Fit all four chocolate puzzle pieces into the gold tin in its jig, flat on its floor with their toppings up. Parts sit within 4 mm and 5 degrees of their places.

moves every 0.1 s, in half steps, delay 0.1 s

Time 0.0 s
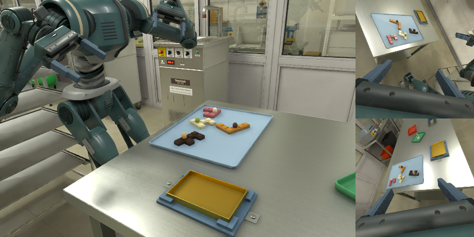C523 R443532422581557486464530412110e355559449 L492521523493568427409466476110e518537611

hold
B500499501
B500495502
B500490504
B500485506
B500480508
B500475510
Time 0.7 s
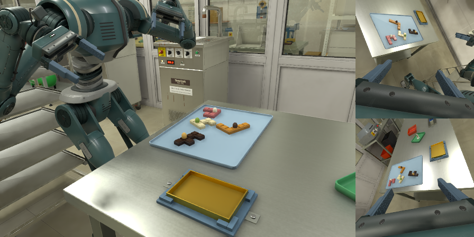C523 R442532418581557487465529411110e354559443 L490521520494568427410466475110e514537608

B500471512
B500468514
B500466515
B501464515
B501462516
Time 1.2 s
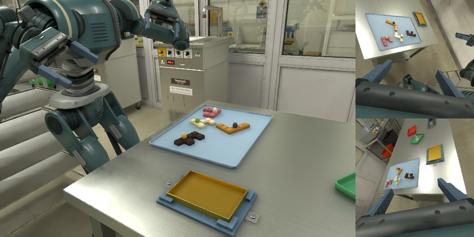C523 R441532406582557491469530410110e352559425 L484521509498568427411466471110e504537597

B501461516
B500461516
B500462516
B500464516
B501466515
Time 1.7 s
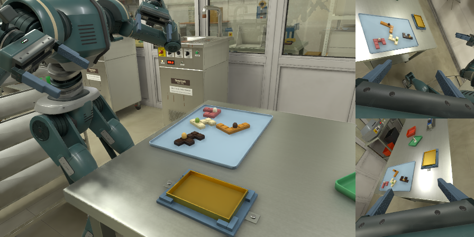C523 R441532389582557496475530408110e351559403 L477521495502568427413466465110e492537585

B500468514
B500471512
B500475510
B500479509
B500484507
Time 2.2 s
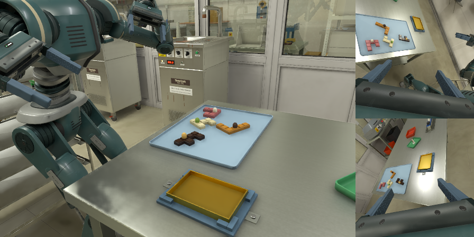C523 R441532377582557499479530407110e351559388 L473521484505568427414466462110e484537575

B500489505
B500494502
hold
hold
hold
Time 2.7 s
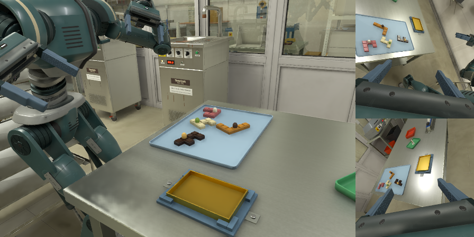C523 R442532373582557500480530407110e351559385 L472521481506568427415466461110e482537573

hold
hold
R513504506500498500460
R532508515499496502460
R558514525497494503460
R576520535496492502460
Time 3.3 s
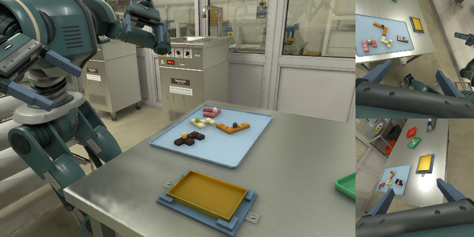C523 R446533376582557501481529406097e352556381 L472521482506568427415466461110e482537573

R588524545496490502460
R588526554493490502460
R590528555493488502460
R587528555494488500500
R581526550494490500500e566438443
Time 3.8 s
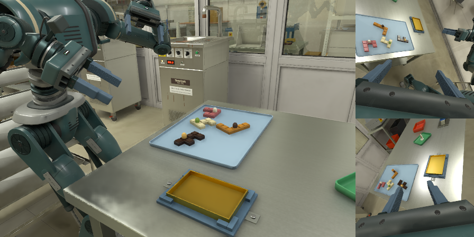C523 R468540389580559507491524403052e364543365 L472521482506568427415466461110e483537573

R572524545494490500500e572452457
R568524544496490502500e582488476
R569526545496490502500e594530500
R570526551496490502500
R570526557496488502500
